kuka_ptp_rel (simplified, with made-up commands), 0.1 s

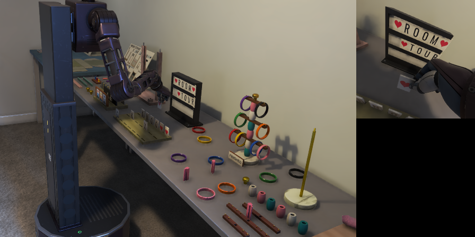R joints 1 30 -32 115 10 -58 56, 415 -87 133, 5 35 -94, 99 -11 1, 0, tips 13 34 105, 14 46 106, 5 38 55, -8 35 49, -18 34 44. Torso joints 783. Base. Camera -499 -1739 738, 49 80 -35, 86 -51 6

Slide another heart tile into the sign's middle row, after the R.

PTP_REL {A1 1.60, A2 2.35, A3 1.04, A4 -2.41, A5 4.29, A6 2.25, A7 -1.73}
GRIP(0.6)
